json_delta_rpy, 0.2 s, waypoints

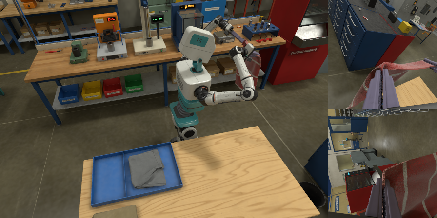R 490 -111 605, 90 24 -37, -42 16 -90, 3. L 493 114 606, 56 -68 -47, -40 -72 57, 4. Base. Camera -458 -1237 1386, 14 70 -70, 97 -24 -4

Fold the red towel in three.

{"right": {"position": {"x": 0.3, "y": -0.5, "z": -0.1}, "rotation": {"roll": -0.1, "pitch": 0.0, "yaw": 0.1}, "grip": 0.00}, "left": {"position": {"x": 0.4, "y": -0.3, "z": -0.1}, "rotation": {"roll": 0.0, "pitch": 0.0, "yaw": 0.1}, "grip": 0.04}, "base": {"forward": 0.4, "left": 0.0, "turn_left": -1.5}}
